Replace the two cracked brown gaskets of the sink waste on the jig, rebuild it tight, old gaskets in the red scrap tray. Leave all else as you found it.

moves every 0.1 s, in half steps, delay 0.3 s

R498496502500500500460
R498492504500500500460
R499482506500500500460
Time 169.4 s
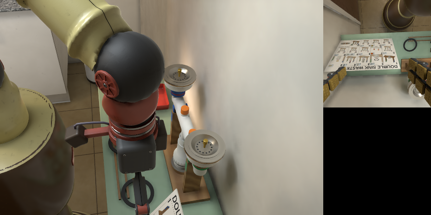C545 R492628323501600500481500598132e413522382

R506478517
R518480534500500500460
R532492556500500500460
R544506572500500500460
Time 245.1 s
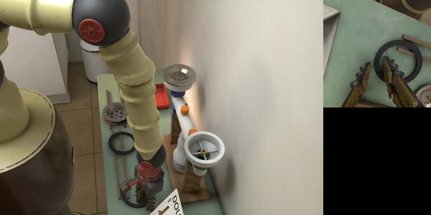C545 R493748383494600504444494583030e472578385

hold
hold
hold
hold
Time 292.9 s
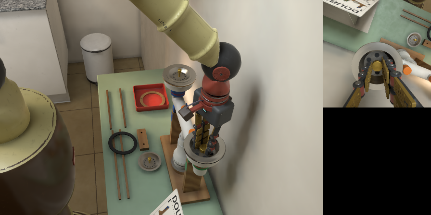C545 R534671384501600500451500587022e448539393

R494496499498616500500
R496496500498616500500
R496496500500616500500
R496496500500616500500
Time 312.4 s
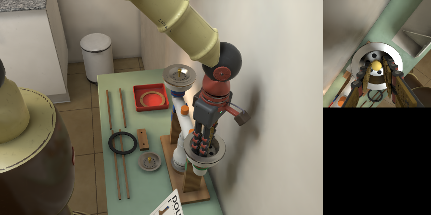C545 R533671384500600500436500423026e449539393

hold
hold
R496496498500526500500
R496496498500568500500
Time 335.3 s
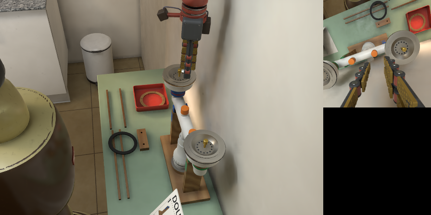C545 R522648441500600499511501599032e433529412

R489530539
R494532515
R498524502
R498510496
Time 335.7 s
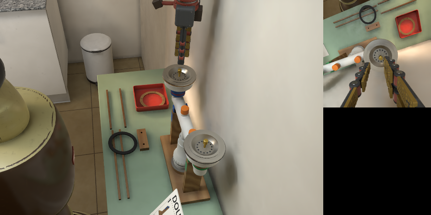C545 R519651458500600499511501599032e434530419

R496502496500500500500
hold
hold
hold
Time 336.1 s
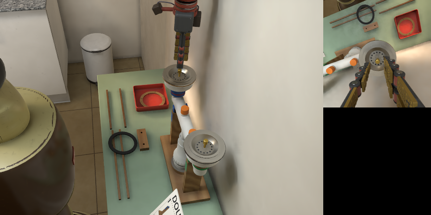C545 R519655459500600500511500599032e436532421

hold
R499496494
R499496494
hold
hold
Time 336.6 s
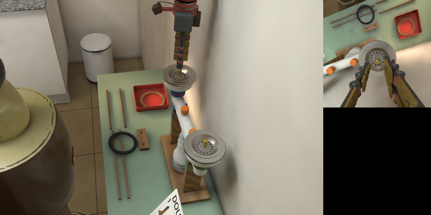C545 R518655459500600500511500599032e436532421

R498506498
R498518498
R498534500
R500542500
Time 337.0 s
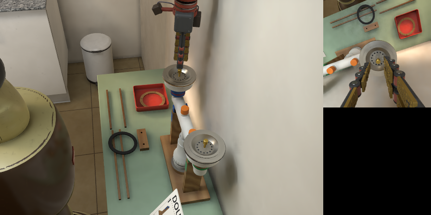C545 R518655459500600500511500599032e436532421

R498536500
R498522498
R496508498
R496500496
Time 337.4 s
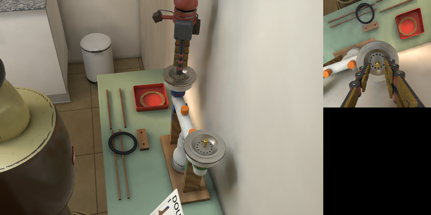C545 R519663459500600499511501599032e439535422

hold
R498496498500500500468
hold
hold
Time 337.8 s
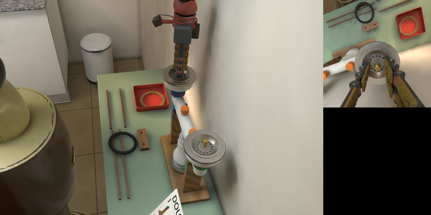C545 R519665459500600500511500599032e440536423

hold
hold
hold
R498496496
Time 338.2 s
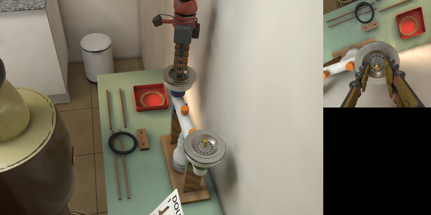C545 R519666459500600499511501599031e440536423

hold
hold
hold
hold
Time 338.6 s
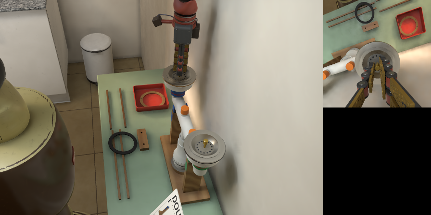C545 R519665459500600499511501599011e440536423

hold
hold
hold
R498486498
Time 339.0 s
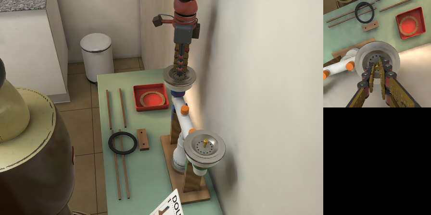C545 R519665459500600499511501599009e440536423

R498472498
R494450499
R487436505500502500500
R472434519500508500500
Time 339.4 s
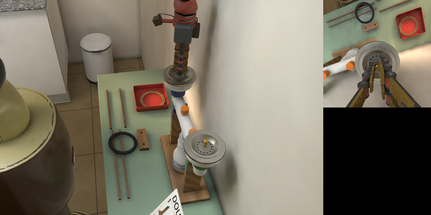C545 R519664459500600499511501599009e440536423

R454446535500516500500
R433474553500524500500
R424500562500530500500
R422532561500534502500
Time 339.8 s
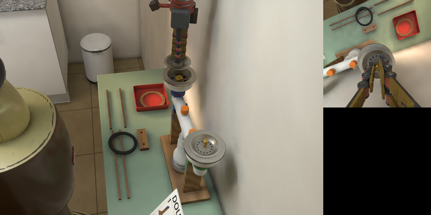C545 R516654461500600500513500599009e434531421

R429552556502536500500
R440572547502536500500
R451584537502536500500
R461596526502534500500
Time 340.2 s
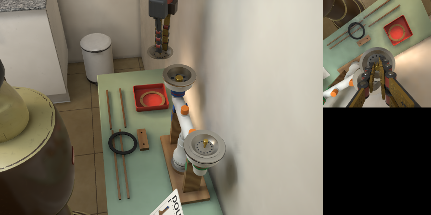C545 R500655475500600499536501593009e427529424

R470602519502532500500
R479604510502530500500
R486606502502528498500
R493608495502528498500
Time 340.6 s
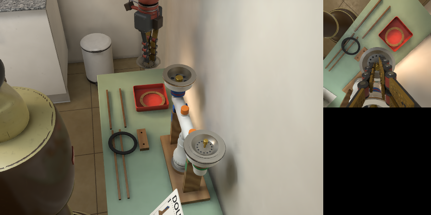C545 R491673483500600499557501582009e429534432

R499608492502528498500
R506608487502528498500
R512608483502528498500
R516606480502526498500
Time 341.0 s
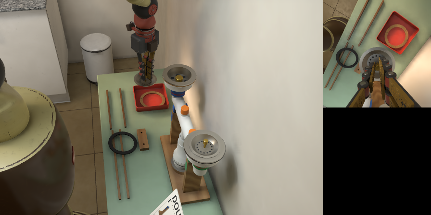C545 R488696484499600499573501568009e437543440

R517604478500524498500
R516604480500520498500
R514602482502514498500
R510588487502508498500
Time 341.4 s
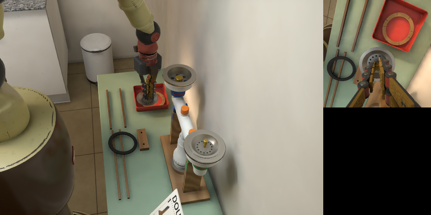C545 R491716482499600499583501555009e448557446

R505570493
R500546496
R498528496500500498523
hold
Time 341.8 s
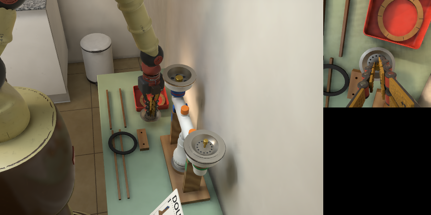C545 R494738479499600500589501545009e457573451

R498502496
hold
hold
hold
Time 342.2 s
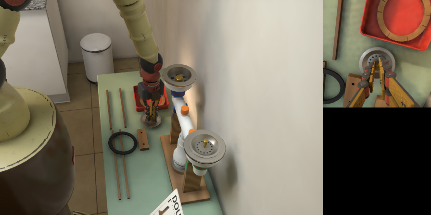C545 R494744479500600500589500545010e460579453

hold
hold
R498496498
hold
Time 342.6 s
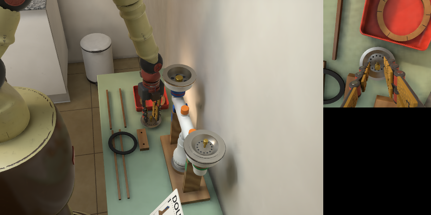C545 R494744478500600500589500545032e460579453

hold
R498484498
R498470498
R496444500500502500500
R492422501500506500500
R485400504500512500500
R477388505500520500500
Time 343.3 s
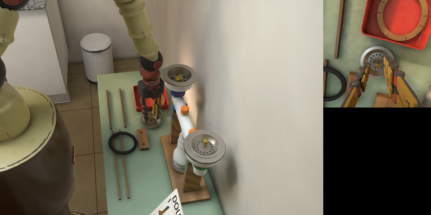C545 R494741478500600500589500545032e459577452

R475384505500528500500
R480382502500532502500
R487382494500532502500
R493382489500532502500
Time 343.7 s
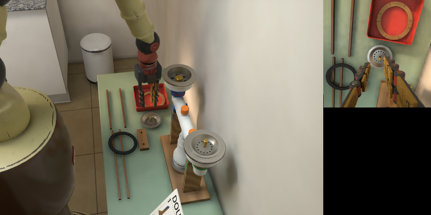C545 R491721480501600500593499535032e451562447

R500382486498532502500
R506380483498532502500
R512380481500532502500
R515384478500534502500
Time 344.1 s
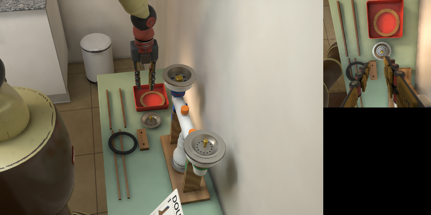C545 R488700479501600501599499516032e439546439

R525388473498536502500
R538394468498536500500
R559410463500536500500
R576428454500536502500
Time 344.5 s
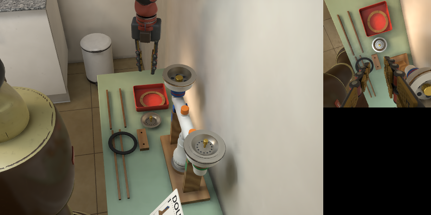C545 R491673475500600501600500490032e429534429

R591454448498532502500
R593478446498528500500
R576504456498520500500
R552518468500512498500
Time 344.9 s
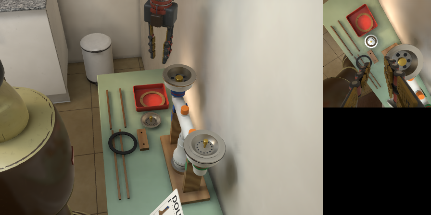C545 R504656467500600501594501466032e427530422

R524526483
R505524493498502498500
R496514496
hold
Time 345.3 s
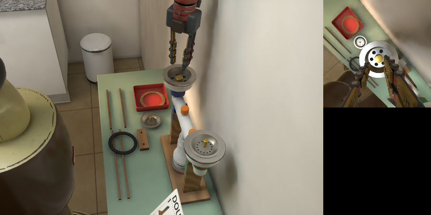C545 R519658459499600501589501454032e436533421

hold
hold
R498508498
R498518498
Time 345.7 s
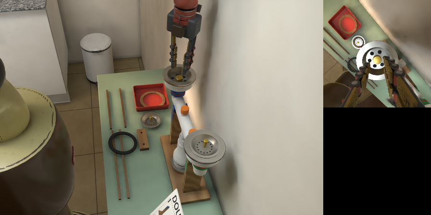C545 R519661459500600500589500454032e438534422

R496534498
R498542498
R496538498
R498522498
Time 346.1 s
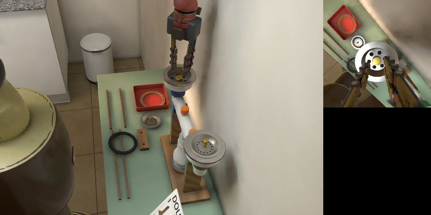C545 R519664459500600500589500454032e439535422

hold
R496500496
hold
R498498498502500500482
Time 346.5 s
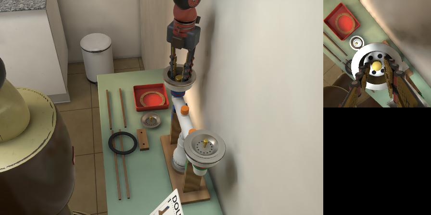C545 R519671459500600499589500454032e442538424

hold
R498496498500500500500
hold
hold
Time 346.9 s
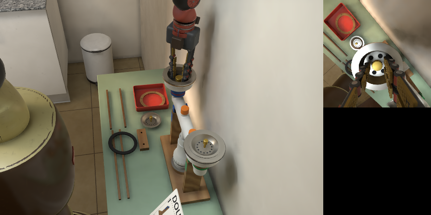C545 R519671459500600500589500454032e442538424

R498496496
hold
hold
hold
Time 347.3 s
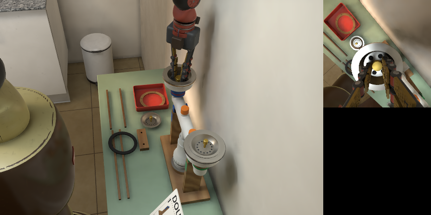C545 R519671459500600500589500454023e442538424

hold
R498496496500454500500
R498496496500408500500
R498496496502386500500
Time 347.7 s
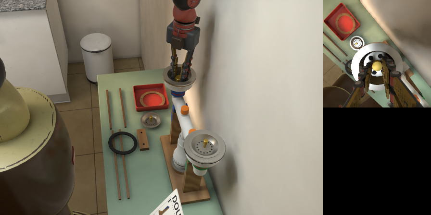C545 R519671459500600500589500454022e442538424

R498496496502384500500
R498496496500384500500
R498496498500384500500
R498496498500384500500
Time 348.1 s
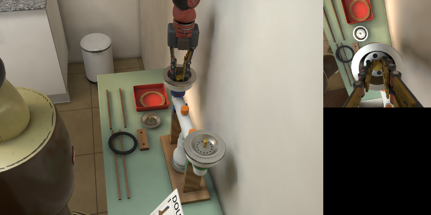C545 R519671459500600500599500512022e442538424

R498496498500384502500
R500496498500384502500
R498496498500384502500
R498496498500386500500
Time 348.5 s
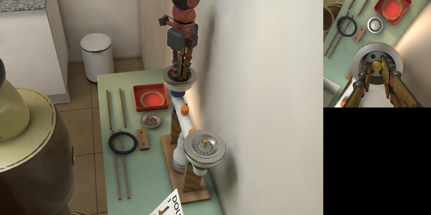C545 R519671459500600500558500581022e442538424

R498496498502386500500
R498496498502384500500
R498498498502384500500
R498498498502384500500
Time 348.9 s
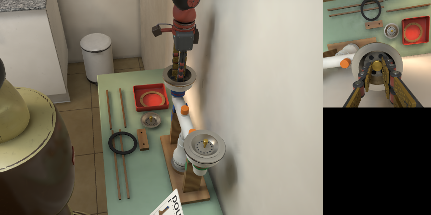C545 R519671459500600500481500598022e442538424

R498498498502386502500
R498498498502386502500
R498498498502386502500
R498498498502384500500
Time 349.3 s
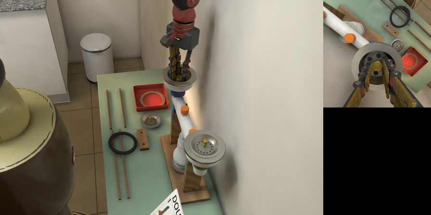C545 R519671459501600500415501553022e442538424

R498498498500384500500
R498498498500384500500
R498498498500392502500
R498498498500430502500
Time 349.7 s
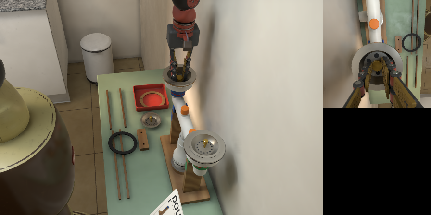C545 R519671459500600500401500484022e442538424

hold
R498498498500496500500
hold
R498498498500500500510
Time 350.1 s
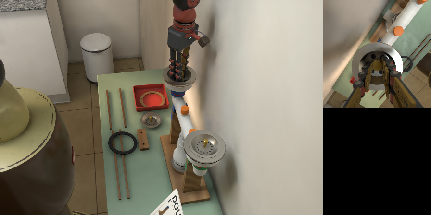C545 R519671459500600500436500423022e442538424

R498498498500500500509
hold
hold
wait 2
R496496496500508500500
